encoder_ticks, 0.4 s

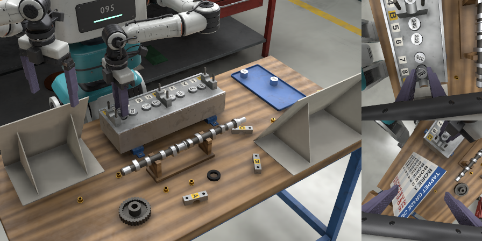R joints 125 60 -97 113 -65 104 -65, 371 -274 294, 0 0 -100, 87 50 0, 128. L joints 92 3 -89 102 92 -90 10, 331 -62 133, 0 0 -100, 100 1 0, 30. Torso joints 372. Base. Camera 1396 -513 995, -66 42 -62, 54 84 0
3468,2734,940,3339,1311,3231,1312,128,3095,2081,1033,3212,3097,1019,2161,30,372,0,0,2048

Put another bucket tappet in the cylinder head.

3467,2735,940,3338,1311,3231,1311,128,3086,2080,1024,3209,3087,1026,2159,0,372,0,0,2048
